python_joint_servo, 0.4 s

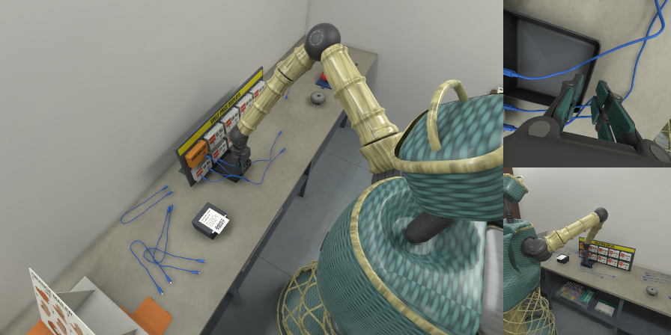R joints 123 33 22 109 -70 -39 141, 692 -282 875, 0 0 -100, -100 4 0, 26. Torso joints 710. Base. Camera 228 337 1912, 33 -49 -81, -86 -51 -4
arm.servo_j([2.149, 0.574, 0.383, 1.899, -1.217, -0.680, 2.462])
arm.gripper.move(0.026)
torso.move(0.710)
base.move(0.000, 0.000, 0.000)

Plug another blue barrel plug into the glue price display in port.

arm.servo_j([2.096, 0.560, 0.378, 1.882, -1.255, -0.641, 2.492])
